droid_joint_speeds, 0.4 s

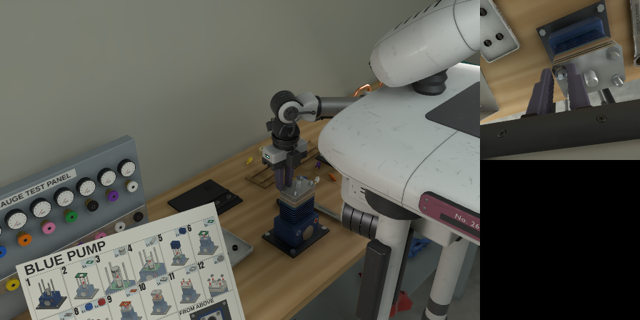R joints 80 98 -69 139 -68 97 -111, 532 -44 1005, 0 1 -100, -12 -99 -1, 18. Torso joints 625. Base. Camera -176 713 1751, 64 -55 -54, -67 -74 -3

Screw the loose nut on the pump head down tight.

[-0.02, -0.02, 0.01, 0.00, -0.01, 0.03, -1.36, 0.92, -0.001, 0.000, 0.000, 0.000]
